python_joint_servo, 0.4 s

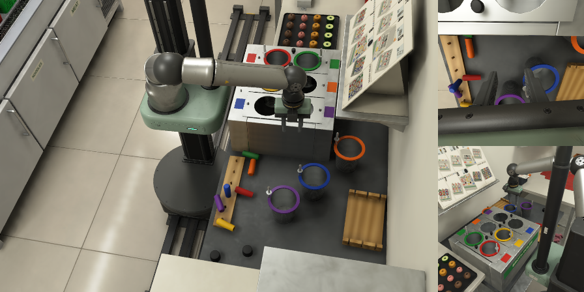R joints -26 47 71 94 -47 74 -79, 214 503 247, 3 0 -100, -9 100 -1, 40. Torso joints 463. Base. Camera 1207 606 1501, -56 -21 -80, -21 97 -11
arm.servo_j([-0.456, 0.814, 1.246, 1.643, -0.828, 1.300, -1.372])
arm.gripper.move(0.040)
torso.move(0.463)
base.move(0.000, 0.000, 0.000)

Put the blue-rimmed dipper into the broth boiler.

arm.servo_j([-0.495, 0.953, 1.161, 1.385, -0.871, 1.359, -1.582])
